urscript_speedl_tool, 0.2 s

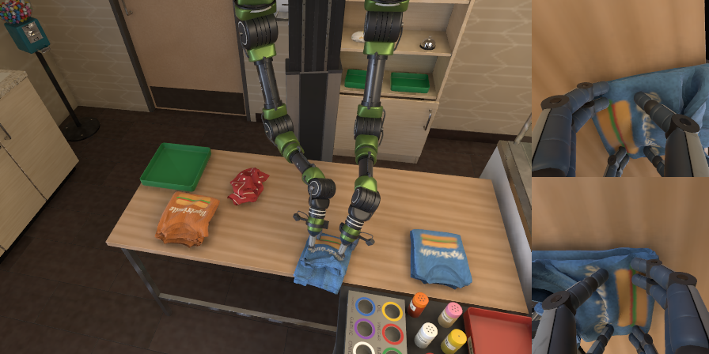R 118 1165 748, 0 100 0, 32 0 95, 29, tips 0 -24 145, 12 22 147, -12 22 146. L 233 1164 702, -1 100 -1, -64 -1 -77, 31, tips 0 26 146, 12 -23 146, -12 -21 146. Base. Camera 1190, -4 73 68, 100 6 0

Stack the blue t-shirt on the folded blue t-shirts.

speedl(in_tool([0.004, 0.057, 0.002, -0.01, 0.00, -0.04]), a=5) # right
rq_move(192) # right
set_thumb([0.000, -0.003, 0.005]) # right
set_index([0.000, 0.000, 0.000]) # right
set_middle([0.000, 0.000, 0.000]) # right
speedl(in_tool([-0.029, -0.058, 0.002, 0.00, 0.01, -0.07]), a=5) # left
rq_move(189) # left
set_thumb([0.000, 0.000, 0.000]) # left
set_index([0.000, -0.004, 0.005]) # left
set_middle([0.000, -0.006, 0.002]) # left
set_base([0.000, 0.000, 0.00])
